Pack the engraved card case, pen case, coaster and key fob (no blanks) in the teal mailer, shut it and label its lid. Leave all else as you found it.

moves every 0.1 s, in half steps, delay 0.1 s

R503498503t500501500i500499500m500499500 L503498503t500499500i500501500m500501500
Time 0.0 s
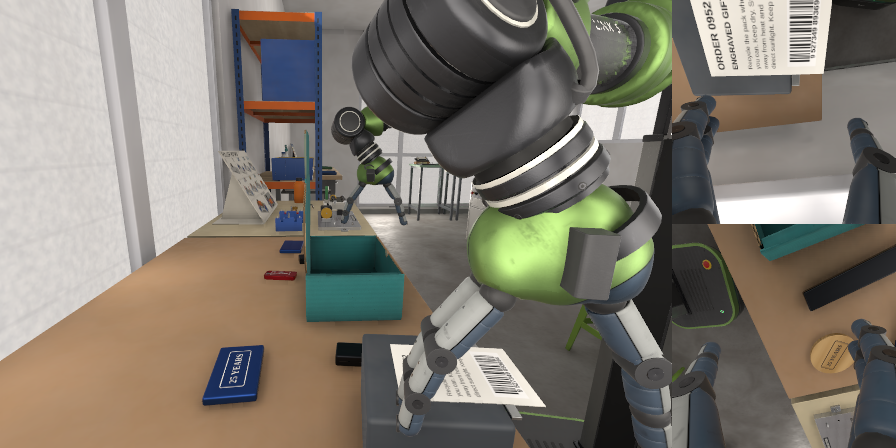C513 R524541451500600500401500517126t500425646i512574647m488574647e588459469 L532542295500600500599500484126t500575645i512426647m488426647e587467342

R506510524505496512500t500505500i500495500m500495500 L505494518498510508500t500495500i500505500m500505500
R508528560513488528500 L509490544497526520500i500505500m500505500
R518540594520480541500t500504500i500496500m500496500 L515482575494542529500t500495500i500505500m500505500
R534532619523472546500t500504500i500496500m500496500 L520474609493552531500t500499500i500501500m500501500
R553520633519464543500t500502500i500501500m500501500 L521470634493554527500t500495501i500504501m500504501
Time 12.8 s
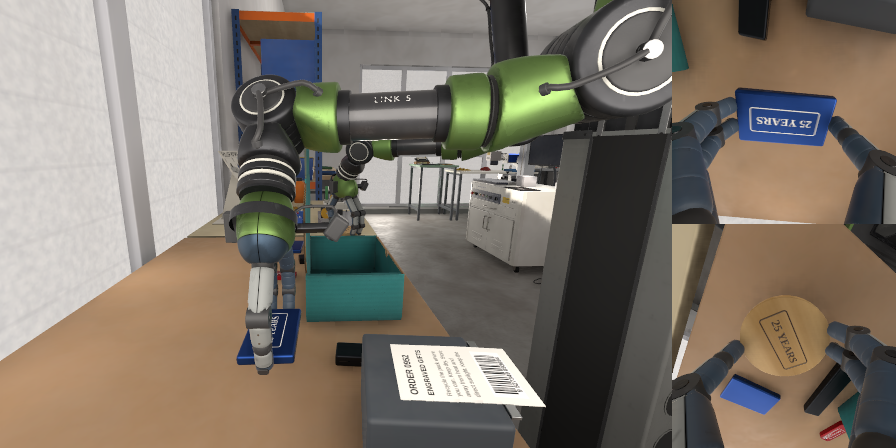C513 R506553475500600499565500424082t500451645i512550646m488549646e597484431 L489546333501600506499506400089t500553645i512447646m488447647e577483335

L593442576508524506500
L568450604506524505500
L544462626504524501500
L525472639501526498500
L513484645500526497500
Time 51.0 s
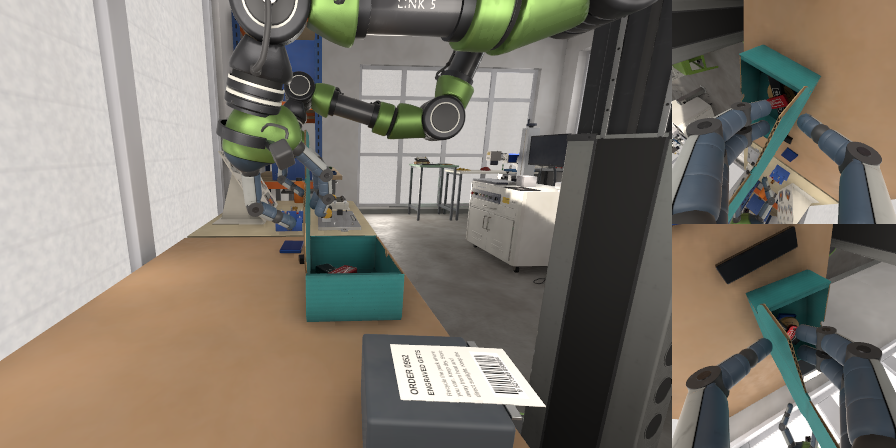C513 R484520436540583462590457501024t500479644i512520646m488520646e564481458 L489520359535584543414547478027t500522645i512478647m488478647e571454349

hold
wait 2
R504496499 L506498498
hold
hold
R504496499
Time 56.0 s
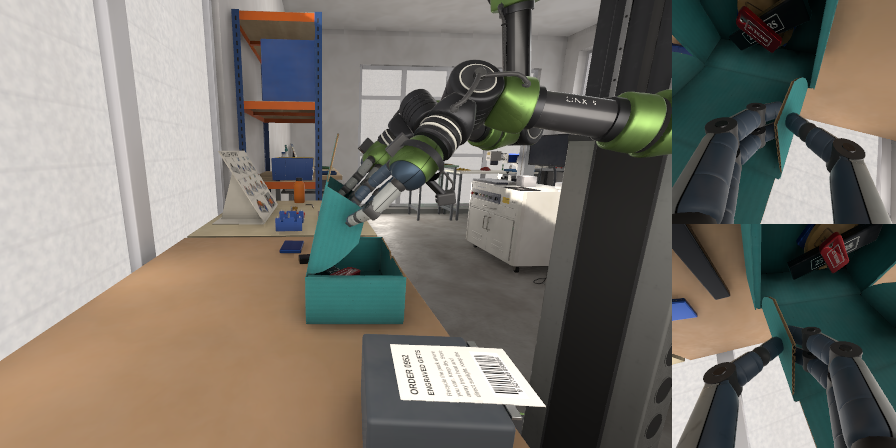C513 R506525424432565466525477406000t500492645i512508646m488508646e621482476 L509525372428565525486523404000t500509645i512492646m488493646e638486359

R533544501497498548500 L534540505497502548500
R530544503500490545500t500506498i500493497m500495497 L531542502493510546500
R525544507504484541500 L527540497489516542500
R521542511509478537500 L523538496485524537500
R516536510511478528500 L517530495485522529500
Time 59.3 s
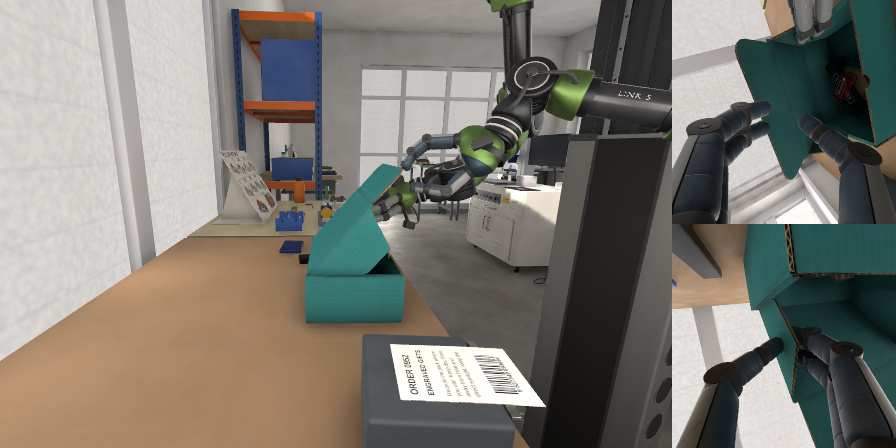C513 R514535426416532457543494410000t500492645i512508646m488508646e627478485 L535509403409539517533590471027t500523645i512479647m488479646e649486353

L450488568548470485500
L442504549532480491500
L439518527
L442522513
L461516505
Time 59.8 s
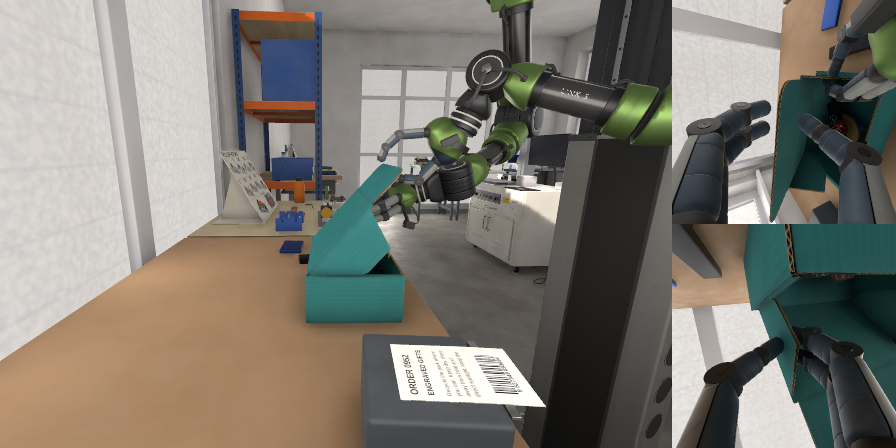C513 R514535426416532457543494410000t500492645i512508646m488508646e627478485 L524508415410543512543590502027t500523645i512479647m488479646e636486362

L482508500500500500500
hold
hold
hold
hold
hold
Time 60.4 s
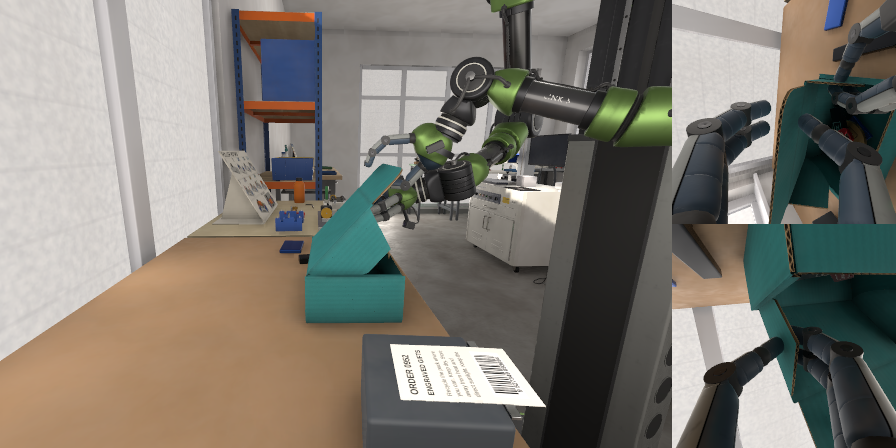C513 R514535426416532457543494410000t500492645i512508646m488508646e627478485 L521510415411543512544590502027t500523645i512479647m488479646e634486363

L498500501
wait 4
R502500499500500500500
hold
hold
hold
R502498499
hold
hold
hold
Rt500503499i500492496m500497499 L505500496500502500500t500495500i500505500m500504500
Rt500501500i500498499m500499500 L509500492500504500500
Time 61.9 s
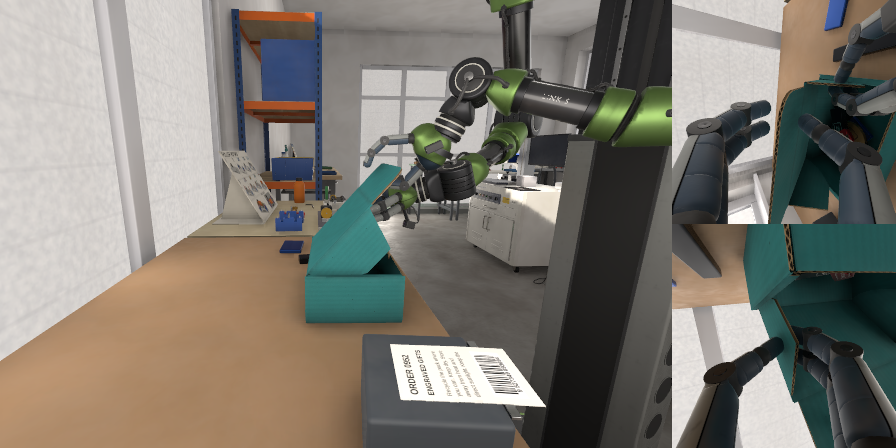C513 R514535426416532457543494410000t500492645i512508646m488508646e627478485 L520510416411543512544590502027t500523645i512479647m488479646e634486363

Rt500499500i500501500m500501500 Lt500495500i500505500m500504500
Rt500497500i500502500m500502500 Lt500495500i500505500m500504500
R502500499t500496500i500503500m500504500 L503498497t500495500i500505500m500504500
R504500502t500495500i500504500m500505500 Lt500495500i500505500m500504500
R521494511502500499500t500486500i500512500m500513500 Lt500495500i500500499m500504500
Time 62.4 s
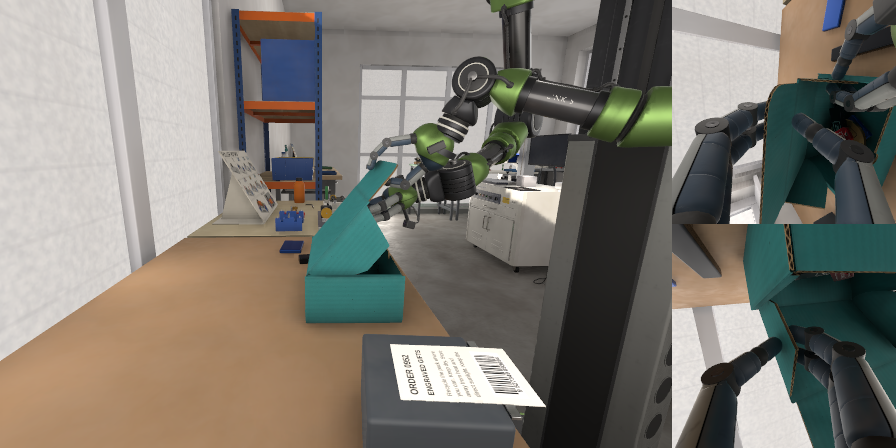C513 R514535426416533457543494410005t500488645i512511647m488511647e627478485 L521510415411543513544590502013t500515645i512485647m488485646e635486362

R542488524t500480500i500520500m500520500 Lt500495500i500499499m500504500
R556480533502500499500t500474500i500526500m500526500 Lt500495500m500504500
R558476542503502495500t500475500i500526500m500526500 Lt500495500m500505500
R543470561507510481500 Lt500497500m500501500
R522466576511516467500t500491500 Lt500495497i500504499m500504498
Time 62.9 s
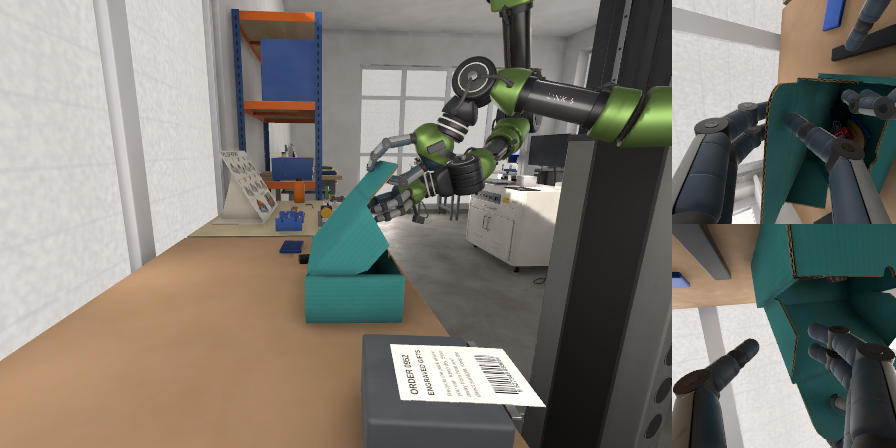C513 R523532432416535458543494410064t500459645i512540647m488540647e633472494 L521510415411543513544590502004t500508646i512485646m488488647e635486362

R488456577514518453500 Lt500488493i500511496m500511495
R458446564513516446500 Lt500481488i500517493m500518492
R425444536509506441500 Lt500481488i500517493m500518491
R400450505504494438500 Lm500518491
R387466472493482437500
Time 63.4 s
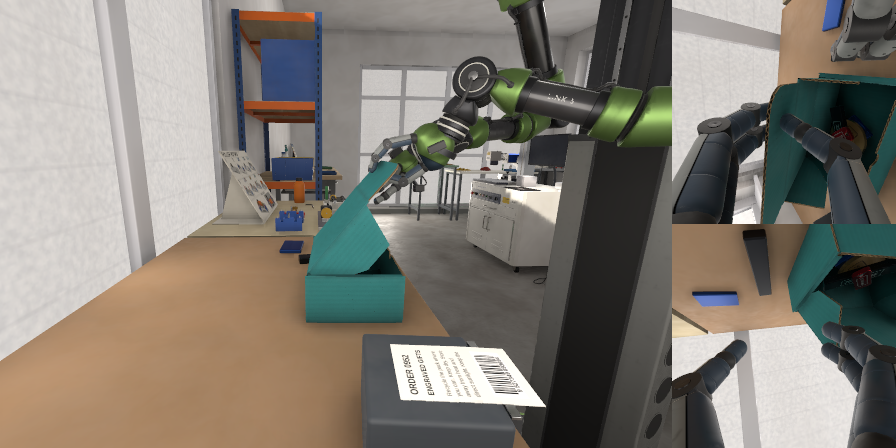C513 R516523446431566471529489405075t500453645i512546647m488546647e638476472 L521510415411543513544590501000t500504643i512488645m488490646e635486362

R384482445483472438500 Lt500483490
R393500427474464440500
R403512417467460444500
R417526415464460447500
R430538418461462449500
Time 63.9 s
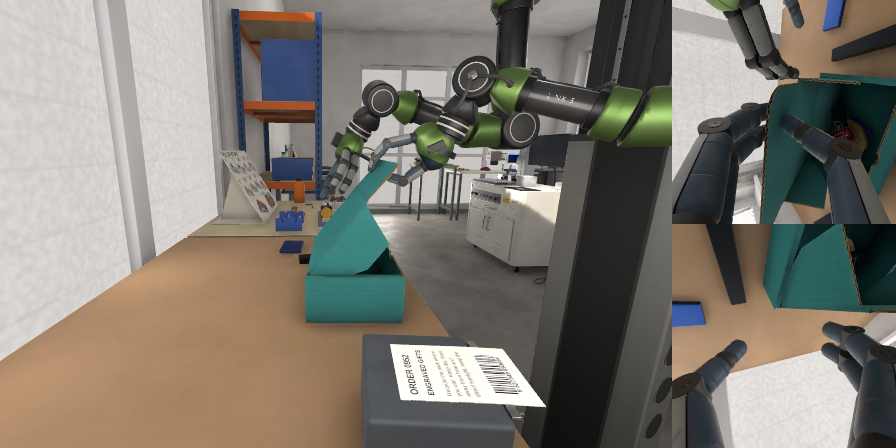C513 R494523433472581448539460417075t500453645i512546647m488546647e596487459 L521510415411543514544590502000t500503642i512488645m488490646e635486362

R444552419458466449500
R460562418456468450500
R479566425459474456500
R498564438465480464500
R517558456476488476500
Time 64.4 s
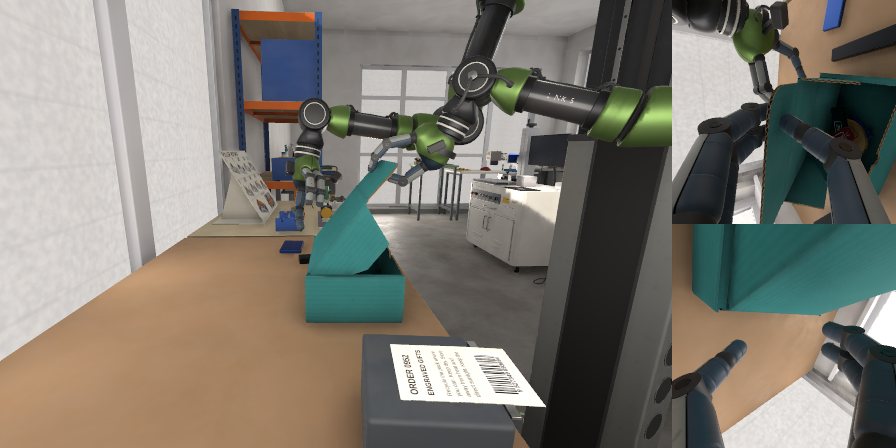C513 R484534415514563424535425444075t500453645i512546647m488546647e567482456 L521510415411543514544590502000t500503642i512488645m488490646e635486362

R527548473
R528532486 L506504500499500508500
R519518494 L507508499499500523500
L510512499498500534500
L513514499499500541500t500484491i500517493m500519491
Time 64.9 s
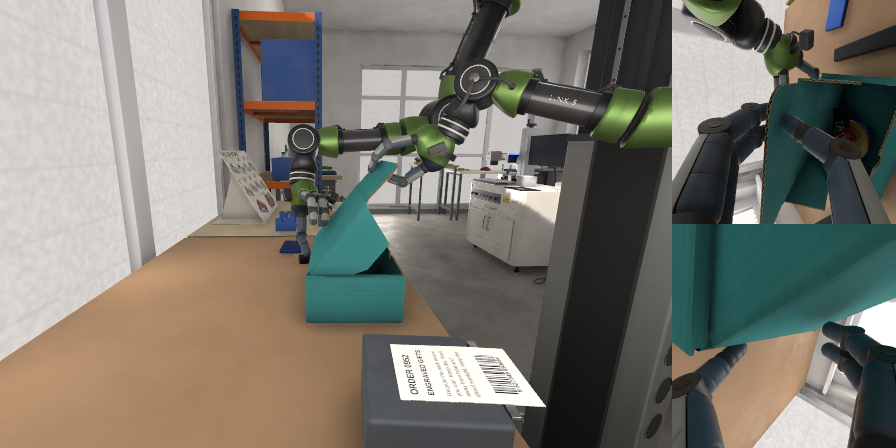C513 R488542411522556420531418452075t500453645i512546647m488546647e566481456 L521510415408537513537593501000t500503642i512488645m488490646e639486360

L513516499499500544500
L513518499499500544500
L513520499497500542500
L514524498497500542500
L513526499499502544500t500484492i500519491m500520490
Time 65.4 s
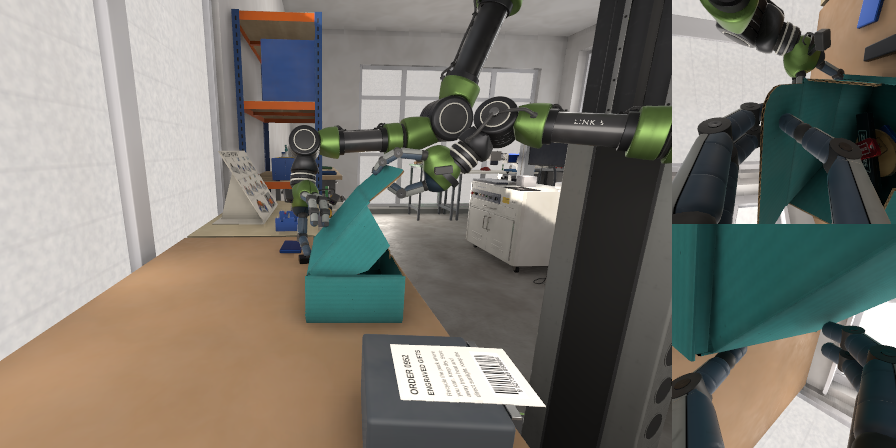C513 R488542410522556420531418451075t500453645i512546647m488546647e566481456 L523513415401508512508600500000t500503642i512487646m488490646e646486355

L511528501499502544500
L508532501497502545500
L506538500497500545500
L501544502497500542500
L496550501497502542500
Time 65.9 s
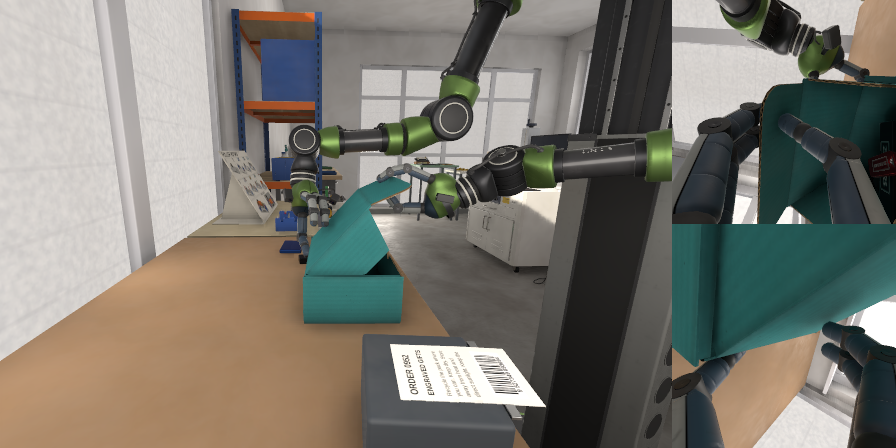C513 R488542410522556420531418452076t500452645i512546647m488546647e566481455 L525518414404477512476597499000t500503642i512487646m488489646e644486356

L484554500498502540500t500487493i500520490
L473556500498502540500
L474542501500502530500
L484524503
Lt500484491i500516493
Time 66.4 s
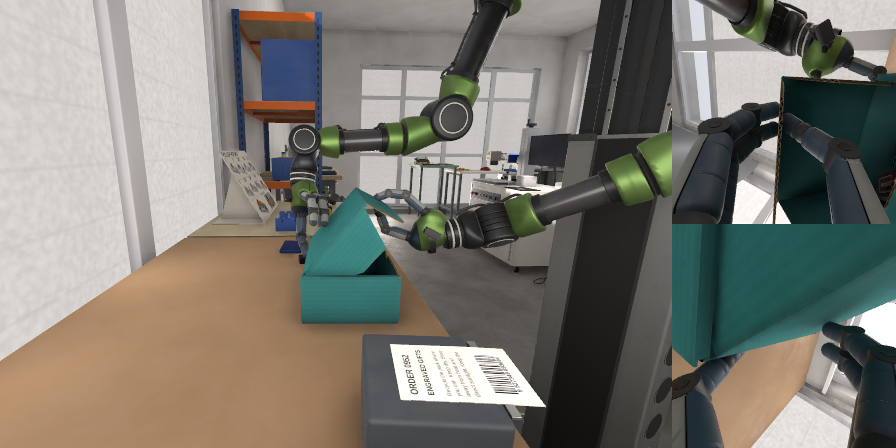C513 R488542410522556420532418452076t500452645i512546647m488546647e566481455 L521527414414452513451587497000t500504644i512490644m488490646e631486366

hold
Rt500501501
hold
hold
R506500500500502497500t500502500 L500506497501504492500t500491496i500507497m500510496
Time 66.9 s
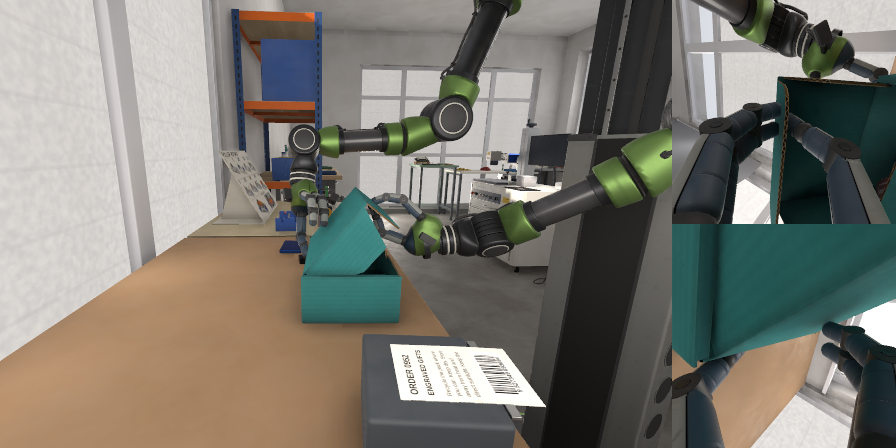C513 R488542411521556420532419451077t500452646i512546647m488546647e566481456 L521528415414450513450586498000t500505644i512490644m488490646e630485367

R506500500500504497500 L500508494501506483500t500501500i500501500m500501500
Rt500502500 L502508493500506473500t500502500i500499500m500499500
Rt500502500 L502508493501502467500t500503500i500498500m500498500
L502506496502502463500t500503499i500497499m500498499
L500504500502502460500t500511500i500492499m500494499
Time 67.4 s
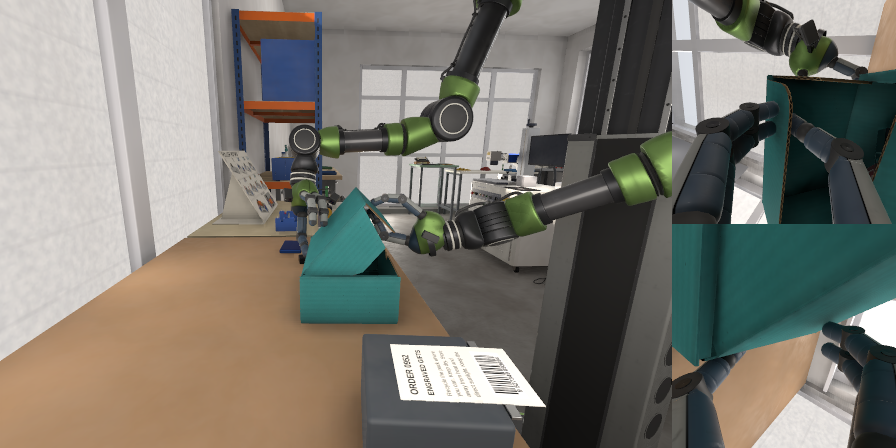C513 R488542411521556420531418451076t500453646i512546647m488546647e567481456 L521530414407466515466594499006t500508644i512485646m488484647e637486361

L500504500501502459500t500520501i500482500m500485499
R504500499500502500500 L500504500501500459500t500520501i500478500m500483499
R506500500501502502500t500502499 L503506500501500456500t500514501i500479500m500486499
R507500499501502504500 L507508502502502453500i500485500m500491499
R510502499499500508500 L508512503503502452500i500499501m500497500
